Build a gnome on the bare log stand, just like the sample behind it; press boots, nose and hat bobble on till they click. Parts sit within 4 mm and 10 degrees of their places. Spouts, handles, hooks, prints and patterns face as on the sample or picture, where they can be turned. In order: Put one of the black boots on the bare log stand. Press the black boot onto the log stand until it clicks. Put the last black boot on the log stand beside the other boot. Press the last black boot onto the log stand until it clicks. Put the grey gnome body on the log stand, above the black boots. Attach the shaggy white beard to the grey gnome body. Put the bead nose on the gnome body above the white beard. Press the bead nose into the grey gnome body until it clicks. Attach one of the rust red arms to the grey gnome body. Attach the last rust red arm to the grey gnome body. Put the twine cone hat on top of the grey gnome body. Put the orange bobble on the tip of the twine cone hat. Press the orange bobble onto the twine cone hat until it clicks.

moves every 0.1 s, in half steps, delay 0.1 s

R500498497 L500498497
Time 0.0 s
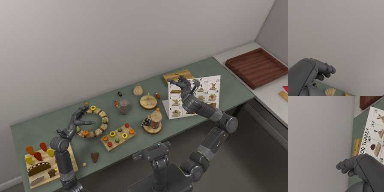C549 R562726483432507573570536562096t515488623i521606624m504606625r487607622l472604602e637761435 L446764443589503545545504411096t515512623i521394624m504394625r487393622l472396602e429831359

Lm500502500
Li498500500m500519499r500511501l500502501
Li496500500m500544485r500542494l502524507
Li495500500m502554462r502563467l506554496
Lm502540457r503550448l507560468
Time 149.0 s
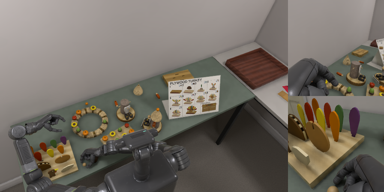C549 R436841406460577450423500563020t515522624i516572625m506543574r490540566l479539560e549828428 L406779433575565507483530406027t515482624i515424626m506456574r490460566l478461560e396798352

hold
Rt500504500i500497500
hold
Ri500497500
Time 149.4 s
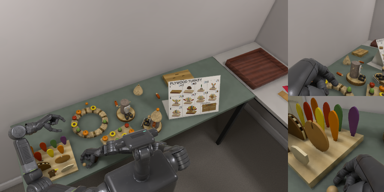C549 R436841406459577451423501564019t515523624i516571625m506543574r490540566l479539560e549828428 L406779433575565507483530406027t515482624i515424626m506456574r490460566l478461560e396798352

Rt500503500i500497500
Ri500497500
Rt500503500i500497500
Rt499503500i499497500
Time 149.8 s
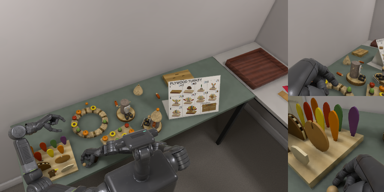C549 R436841406459577451423501564012t515528624i516567625m506543574r490540566l479539560e549828428 L406779433575565507483530406027t515482624i515424626m506456574r490460566l478461560e396798352

Rt500503500i500497500
Rt500503500i500496500
Rt500503500i500496500
Ri500497499
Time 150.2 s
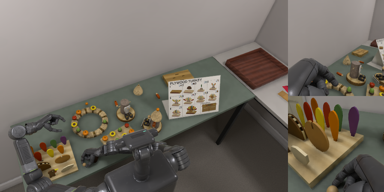C549 R436841406459577451423501564009t515530624i515564625m506543574r490540566l479539560e549828428 L406779433575565507483530406027t515482624i515424626m506456574r490460566l478461560e396798352

Rt501507498i501493498m500500498r500500498l500500498
R502498499t501513496i502488496m500500497r500500497
Ri502488496m500500497l501500497
Rt501513496i502486496m500500497r500500497
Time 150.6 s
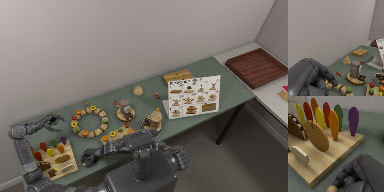C549 R436841406459577451423501564007t515532624i516563625m506543572r490540564l479539558e549828428 L406779433575565507483530406027t515482624i515424626m506456574r490460566l478461560e396798352

Rm500500497r500500497l501500497
Rm500500497
Rm500500497r500500497l500500498
Rm500500497l500500498
R503496500
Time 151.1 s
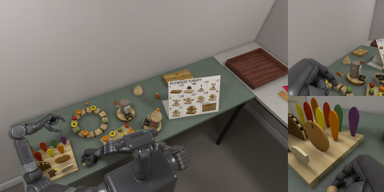C549 R436841406459577451423501564006t515532624i516563625m506543567r490540560l479539554e549828428 L406779433575565507483530406027t515482624i515424626m506456574r490460566l478461560e396798352

R503488500m500500497r500501498l500501498
R502476499
R499460496498500501500
R496444495495502504500t502513496m500501499r499501499l500501499
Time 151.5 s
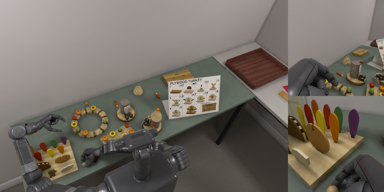C549 R436838406459577451423501564006t515532624i516563625m507543564r490541558l479540552e549828428 L406779433575565507483530406027t515482624i515424626m506456574r490460566l478461560e396798352

R496430498489508512500
R502426506485512516500
R526436530493502511500m500501500r500501499l500501499
R552450555510488502500e543460560
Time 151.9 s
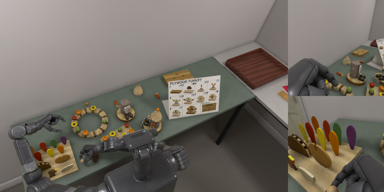C549 R436824407451570447426499567007t515532624i516563625m507545563r490542557l478541551e548827429 L406779433576565507483530406027t515482624i515424626m506456574r490460566l478461560e396798352

R567466572525474495500
R568476574532468491500
R567482572536466487500
R567482569538466486500
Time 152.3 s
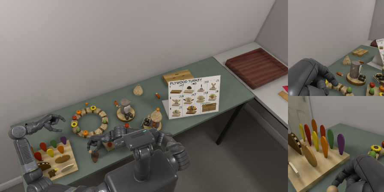C549 R449820421465582454415492552007t515532624i516563625m507545563r490542556l478542551e559815444 L406779434575565507483530406027t515482624i515424626m506456574r490460566l478461560e396798352

R565484568537464485500
R563488567537464485500
R563488567537464485500
R561490566540466485500
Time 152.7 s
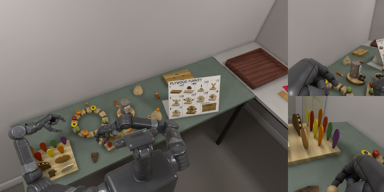C549 R460818433481593467405492531007t515532624i516563625m507545563r490542556l478542551e565805451 L406779433576565507483530406027t515482624i515424626m506456574r490460566l478461560e396798352

R560490564540466485500
R559490563538464483500
R557490561538464483500
R556490563541464483500
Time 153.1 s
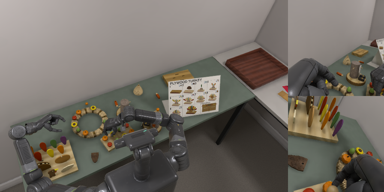C549 R472817446497599489400498507007t515532624i516563625m507545563r490542556l478542551e571795456 L406779433576565507483530406027t515482624i515424626m506456574r490460566l478461560e396798352

R555492561541464483500
R553492560541466483500
R555494558541466483500
R552492558541466483500
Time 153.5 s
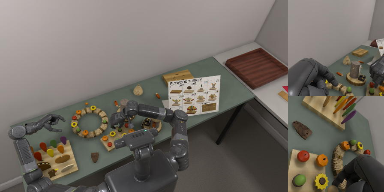C549 R483815459507598517402510485007t515532624i516563625m507545563r490542556l478542551e576788458 L406779433575565507483530406027t515482624i515424626m506456574r490460566l478461560e396798352

R551492557543464482500
R548494556544464484500
R547496555544464484500
R545498553544464484500
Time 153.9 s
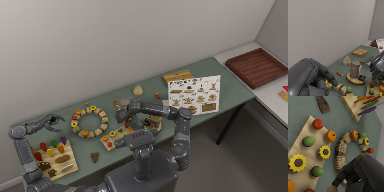C549 R493814471511588545409528468007t515532624i516563625m507545563r490542556l478542551e582783458 L406779433575565507483530406027t515482624i515424626m506456574r490460566l478461560e396798352

R541498552544464484500
R536500551545464485500
R530504548544464486500
R523508543542466488500
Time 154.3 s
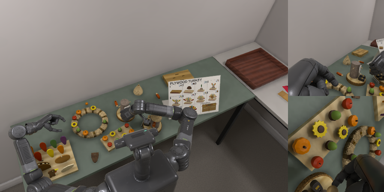C549 R500813482506570571423548459007t515532624i516563625m507545563r490542556l478542551e589780457 L406779433575565507483530406027t515482624i515424626m506456574r490460566l478461560e396798352

R514512538536472490500
R505516530529480494500
R498516520519488497500
R493516511512492498500
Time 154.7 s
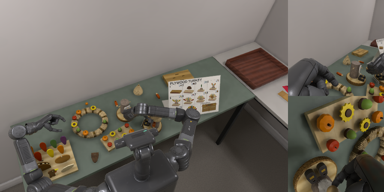C549 R502816490496552585434563459007t515532624i516563625m507545563r490542556l478542551e594781455 L406779434575565507483530406027t515482624i515424626m506456574r490460566l478461560e396798352

R495508504506496500500
hold
hold
hold
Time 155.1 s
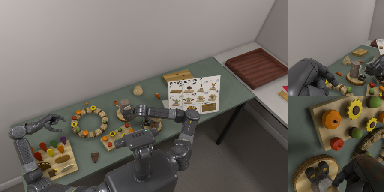C549 R501817491494550587435564459007t515532624i516563625m507545563r490542556l478542551e593782455 L406779434575565507483530406027t515482624i515424626m506456574r490460566l478461560e396798352

R498498501t503512497r500501500
R497498505
R494498508
R495498510500500503500
R493498511
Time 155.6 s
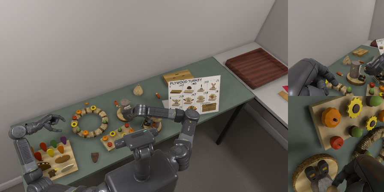C549 R500817492494550586435563459007t516531624i516563625m507545563r490543556l478542551e592782455 L406779434575565507483530406027t515482624i515424626m506456574r490460566l478461560e396798352

R495498512
R493498511
R495498510
R495498504
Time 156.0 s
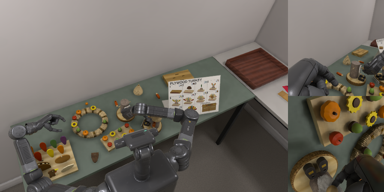C549 R499817495494550586434563459007t516531624i516563625m507545563r490543556l478542551e591782455 L406779434575565507483530406027t515482624i515424626m506456574r490460566l478461560e396798352

R498496501
Rt501513496
hold
hold
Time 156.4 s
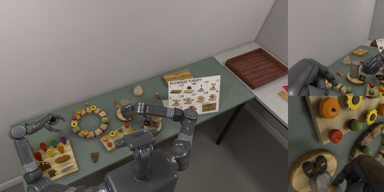C549 R498817496494550586434563459007t516531624i516563625m507545563r490543556l478542551e591782456 L406779433575565507483530406027t515482624i515424626m506456574r490460566l478461560e396798352

R501498502
R498498504
R497498505
R498498504t500510497i501490497
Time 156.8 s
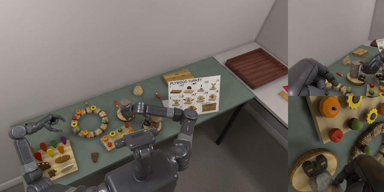C549 R498817496494550586434563459007t516531624i516563625m507545563r490543556l478542551e591782456 L406779433575565507483530406027t515482624i515424626m506456574r490460566l478461560e396798352

R498498501t500503499i500497499
R500498500t500499500i500501500
Rt500499500i500501500
Rt500498500i500502500
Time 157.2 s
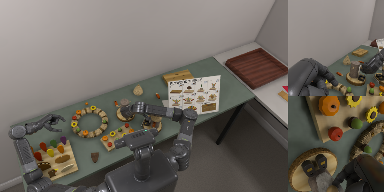C549 R498817497494550586434563459010t516530624i515564625m507545563r490543556l478542551e590782456 L406779433575565507483530406027t515482624i515424626m506456574r490460566l478461560e396798352

Rt500498500i500502500
Rt500496500i500504500
Rt500496500i500503500m500499503r500499502l500499501
Rm500499506r500500504l501497503
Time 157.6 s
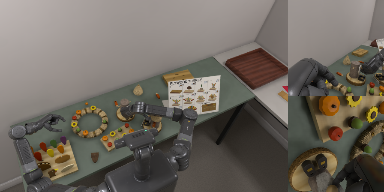C549 R498817497494550586434563459015t516526624i515568625m507545564r490543556l478542551e590782456 L406779434575565507483530406027t515482624i515424626m506456574r490460566l478461560e396798352

Rm500498507r500499504l500498504
Rm500499507l501498504
Rm500500502r500497504l501500505
Rm500500502r500498504
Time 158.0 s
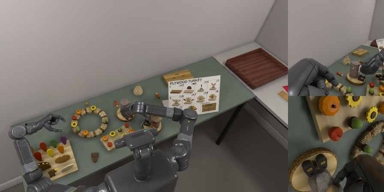C549 R498817497494550586434563459016t515525624i516569625m507543572r490541561l479539556e590782456 L406779433575565507483530406027t515482624i515424626m506456574r490460566l478461560e396798352

Rm500500502r500499505
Rr500500502l500500502
Rm500501502r500500502
R503498497
R505498493
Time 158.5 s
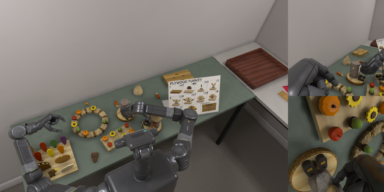C549 R498817497494550586434563459016t515525624i516569625m507543574r490540566l479539559e590782456 L406779433575565507483530406027t515482624i515424626m506456574r490460566l478461560e396798352

R507496486
R512494477e512492498
R514492473
R515492474
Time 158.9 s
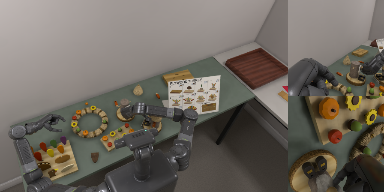C549 R499817494494550586434563459016t515525624i516569625m507544574r490540566l479539560e592781455 L406779434575565507483530406027t515482624i515424626m506456574r490460566l478461560e396798352

R510496481
hold
hold
hold
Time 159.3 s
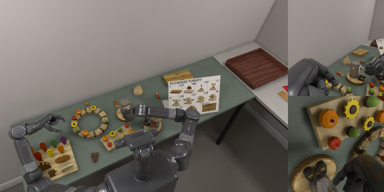C549 R500816491494550586434563459016t515525624i516569625m507544574r490540566l479539560e593781455 L406779433575565507483530406027t515482624i515424626m506456574r490460566l478461560e396798352

hold
hold
hold
R500498497
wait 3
R502486499
R502472499
R502448499
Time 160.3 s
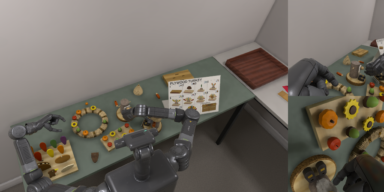C549 R500816491494550586434563459016t515525624i516569625m507544574r490540566l479539560e593781455 L406779434575565507483530406027t515482624i515424626m506456574r490460566l478461560e396798352

R502428499
R502404499
R502394499
R502396499
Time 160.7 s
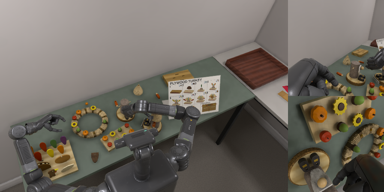C549 R500804491493550586434563459016t515525624i516569625m507544574r490540566l479539560e592776457 L406779434575565507483530406027t515482624i515424626m506456574r490460566l478461560e396798352

R502410499
R502434499
R502456499
R502478499
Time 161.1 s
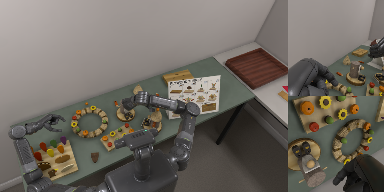C549 R500786491493550586434563459016t515525624i516569625m507544574r490540566l479539560e589769458 L406779433575565507483530406027t515482624i515424626m506456574r490460566l478461560e396798352

hold
hold
hold
B499497502
B498489508
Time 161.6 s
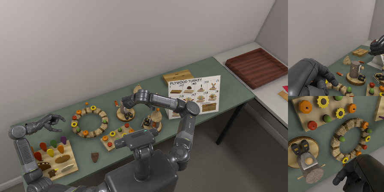C549 R500784491494550586434563459016t515525624i516569625m507544574r490540566l479539560e589767459 L406779434575565507483530406027t515482624i515424626m506456574r490460566l478461560e396798352

B496477518
B494464528
B493453536
B492445541
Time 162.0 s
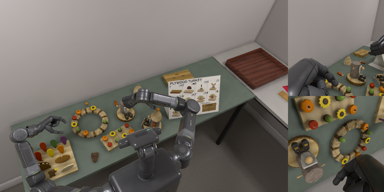C549 R501784492490550586436563456016t515525624i516569625m507544574r490540566l479539560e592768464 L409779431575565511488530405027t515482624i515424626m506456574r490460566l478461560e404798349

B491439545
B491436549
B491435551
B491437548
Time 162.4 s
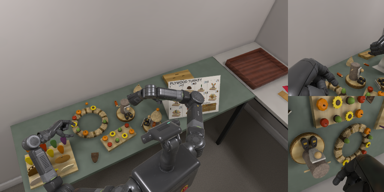C549 R507784498478550584442563448016t515525624i516569625m507544574r490540566l479539560e600768483 L424779425573565520500530405027t515482624i515424626m506456574r490460566l478461560e428798343

B491440545
B493448540
B494456534
B495467526
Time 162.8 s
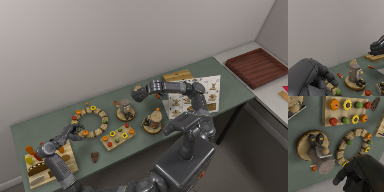C549 R511784505467550580449562441016t515525624i516569625m507544574r490540566l479539560e604767501 L439779422569566530513530405027t515482624i515424626m506456574r490460566l478461560e453798341

B496479516
hold
hold
hold
